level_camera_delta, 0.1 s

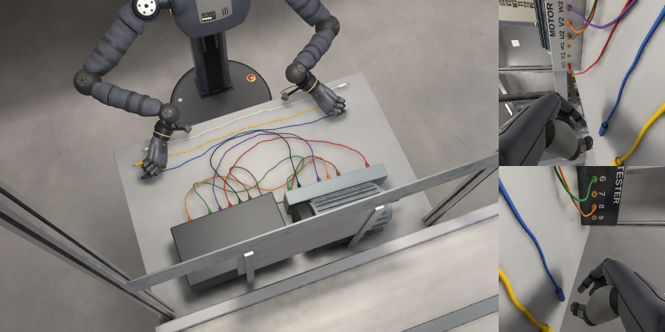R -386 1640 650, -70 64 -32, 34 -10 -94, 8, tips 15 30 125, 15 63 126, 6 44 74, -10 40 66, -22 39 59. L 309 1640 897, 75 64 18, -31 10 94, 8, tips 15 -30 125, 16 -63 125, 6 -44 74, -10 -40 66, -22 -39 59. Base. Camera 1688, -1 93 38, 100 2 0

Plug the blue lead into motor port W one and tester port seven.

R500504499500500500501t500500500i500500500m500500500r500500500l500500499 L499504500500501500501t500500500i500499501m500500500r500500500l500499500 B500500500
